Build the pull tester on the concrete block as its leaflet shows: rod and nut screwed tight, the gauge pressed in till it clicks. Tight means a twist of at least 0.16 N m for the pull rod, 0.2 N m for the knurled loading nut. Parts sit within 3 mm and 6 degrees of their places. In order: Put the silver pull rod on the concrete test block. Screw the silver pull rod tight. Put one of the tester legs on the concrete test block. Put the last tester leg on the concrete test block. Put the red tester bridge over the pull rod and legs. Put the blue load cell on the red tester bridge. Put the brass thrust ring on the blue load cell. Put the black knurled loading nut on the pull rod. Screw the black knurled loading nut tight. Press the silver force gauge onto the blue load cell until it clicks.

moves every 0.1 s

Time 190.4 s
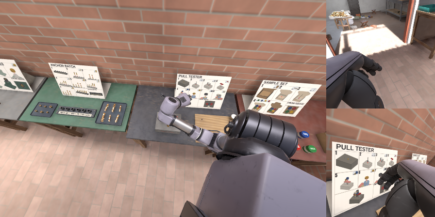C563 R529672354504595529582480554069t515505624i524589626m505589625r485589622l464586610e568653279 L443693173451586515517493598096t515512623i526395624m505394625r484394622l460398603e531640136 E441563

R544493530510504497500
R544506523504504496500
R547519517498506495500
R550527511494507494500
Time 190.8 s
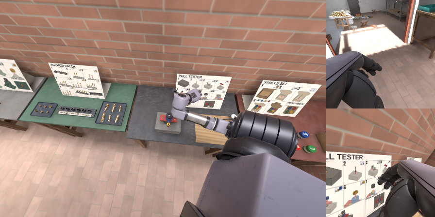C563 R546674363510594534584474548069t515505624i524589626m505589625r485589622l464586610e589643292 L443693173451586515517493598096t515512623i526395624m505394625r484394622l460398603e531639136 E441563

R554532504490509493500
R556534500489510494500
R555537498488510496500
R551539497488509499500
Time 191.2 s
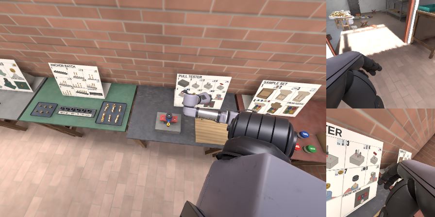C563 R571691363522596516588474540069t515505624i524589626m505589625r485589622l464585610e602632300 L443693173451586515517493598096t515512623i526395624m505394625r484394622l460398603e531640136 E441563

R551540494488511502500
R553538492489513503500
R556534489490515504500
R557531486491517504500
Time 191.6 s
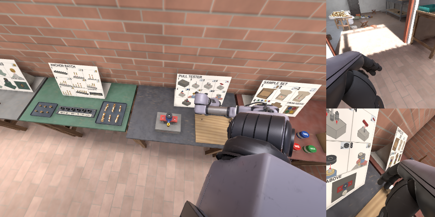C563 R593706359518598497595483525069t515505624i524589626m505589625r485589622l464585610e610622305 L443693173451586515517493598096t515512623i526395624m505394625r484394622l460398603e531640136 E441563

R559527484493520504500
R560524483495523504500
R563518483498526505500
R564513483500529505500
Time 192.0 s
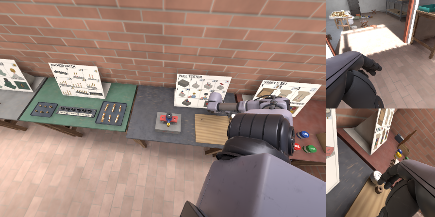C563 R618716352509599487599490492069t515505624i524589626m505589625r485589622l464585610e615613309 L443693173451586515517493598096t515512623i526395624m505394625r484394622l460398603e531639136 E441563

R565508486504532504500
R563504489508534503500
R553501493509530501500
R541500496508524500500
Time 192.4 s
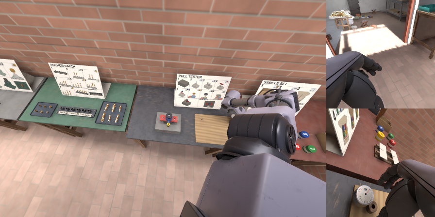C563 R642717348501600496586497450069t515505624i524589626m505589625r485589622l464585610e618605312 L443693173451586515517493598096t515512623i526395624m505394625r484394622l460398603e531640136 E441563

R522501498505514500500
R511502499503507500500
hold
hold
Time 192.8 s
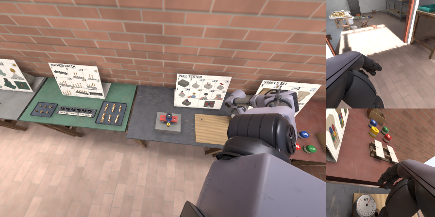C563 R647718348500600500581500441069t515505624i524589626m505589625r485589622l464585610e618606311 L443693173451586515517493598096t515512623i526395624m505394625r484394622l460398603e531640136 E441563

hold
hold
R500505501
R501511502
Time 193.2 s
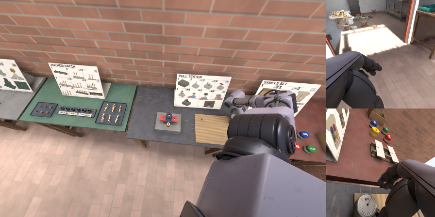C563 R647719349500600500581500442069t515505624i524589626m505589625r485589622l464585610e617607311 L443693174451586515517493598096t515512623i526395624m505394625r484394622l460398603e531640136 E441563

R501519503500499500500
R502522504t500502500i500499500m500498500r500499500l500501499
R501523503t500504500i500496500m500495500r500496500l500500499
R500520501m500496500l500500499
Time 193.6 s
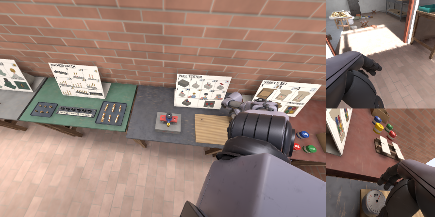C563 R647727350500600499582500442066t515506624i524588626m505587625r486588622l464583611e610620308 L443693173451586515517493598096t515512623i526395624m505394625r484394622l460398603e531640136 E441563

R500515500t500504500i500499500m500499500l500502499
R500509499t501514500i500494500m500497500
R500504500t500501500i500500499m500499500
Ri500499500
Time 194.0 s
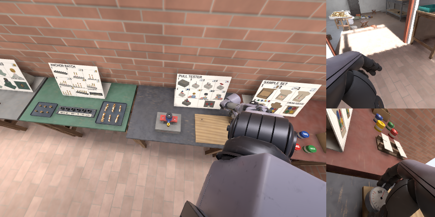C563 R647731349500600499582500442053t515515625i524583625m505584625r486586622l465582611e603626308 L443693173451586515517493598096t515512623i526395624m505394625r484394622l460398603e531640136 E441563

Ri500502500m500501500
Rt500502500i500497500m500498500r500499500l499505498
Rt500505500i500495500m500495500r500495500l500502498
hold
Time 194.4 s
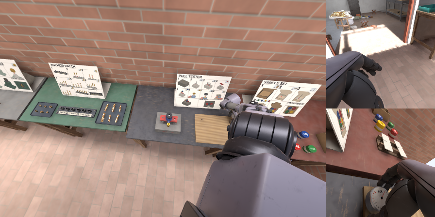C563 R647731350500600500582499442052t515514625i524581625m505581625r486583622l464583610e603626308 L443693173451586515517493598096t515512623i526395624m505394625r484394622l460398603e531640136 E441563

Rt500504500i500495500m500495500r500495500
Rt500504500i500495500m500495500r500495500l500498499
Rt500504500i500495500m500495500r500495500l501495500
Rt500499500i500499500m500495500r500495500l501494500
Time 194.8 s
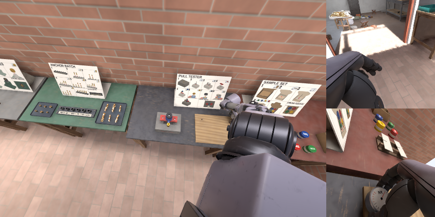C563 R647731350500600500582499442045t515516625i523577625m505577626r487577622l465580609e603626308 L443693173451586515517493598096t515512623i526395624m505394625r484394622l460398603e531640136 E441563

Rt501515498i499493499m500497499r501494500l502493500
Rt503531492i499485497m500493498l501494500
Rt504544484i498478495m500490497
Rt504541485i498478494m500488496
